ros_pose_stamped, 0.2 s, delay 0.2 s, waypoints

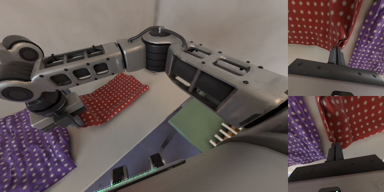R 317 159 873, 2 1 -100, 39 -92 0, 2. L 459 207 873, 2 1 -100, -39 92 0, 3. Base. Head -17 52. Camera 112 -22 1213, 59 -18 -78, -30 -96 0
right_pose: {position: {x: 0.3172, y: 0.1592, z: 0.8728}, orientation: {x: -0.980, y: -0.199, z: -0.011, w: 0.001}}
right_gripper: {position: 0.0021}
left_pose: {position: {x: 0.4594, y: 0.2069, z: 0.8735}, orientation: {x: -0.197, y: 0.980, z: 0.001, w: 0.012}}
left_gripper: {position: 0.0030}
base: {forward: 0.0000, left: 0.0000, turn_left: 0.000}
head: {pan: -0.301, tilt: 0.900}

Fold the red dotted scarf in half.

right_pose: {position: {x: 0.3140, y: 0.1673, z: 0.8459}, orientation: {x: -0.980, y: -0.199, z: -0.011, w: 0.001}}
right_gripper: {position: 0.0020}
left_pose: {position: {x: 0.4585, y: 0.2103, z: 0.8503}, orientation: {x: -0.197, y: 0.980, z: 0.002, w: 0.013}}
left_gripper: {position: 0.0042}
head: {pan: -0.295, tilt: 0.897}
